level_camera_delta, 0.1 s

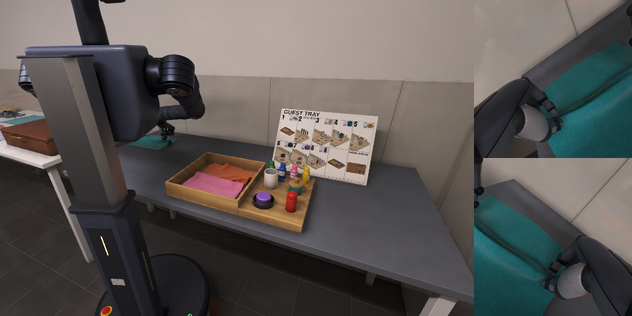R -456 498 1323, -13 99 5, 28 -2 96, 0, tips 16 34 125, 18 52 126, 7 44 63, -10 41 57, -21 40 52. L -622 492 1394, 13 99 -5, -48 1 -88, 0, tips 16 -37 124, 16 -54 124, 6 -45 63, -10 -43 56, -22 -42 51. Base. Camera 534, -1 43 90, 100 2 0

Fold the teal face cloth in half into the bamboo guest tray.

R500491500t501521492i502480491m500500500r499501499l500501499 L500497500t501484494i502513495m500500500r500500500l500500500
